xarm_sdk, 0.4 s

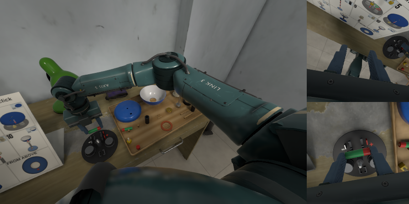R 450 102 77, 0 -1 -100, 14 -99 1, 49. L 382 360 301, 1 0 -100, 39 -92 0, 42. Base. Head -22 45. Camera 105 -30 502, 66 -26 -71, -37 -93 0
right.set_servo_cartesian([450.4, 102.4, 77.2, 179.5, -0.1, 8.0])
right.set_gripper_position(377)
left.set_servo_cartesian([382.1, 360.4, 300.6, 179.7, -0.5, 22.8])
left.set_gripper_position(323)
base.move(0.0, 0.0, 0.0)
head.move(-21.8, 44.9)

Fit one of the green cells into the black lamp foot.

right.set_servo_cartesian([451.0, 106.8, 62.3, 179.7, -0.1, 7.9])
right.set_gripper_position(299)
left.set_servo_cartesian([382.2, 360.1, 300.7, 179.7, -0.5, 22.8])
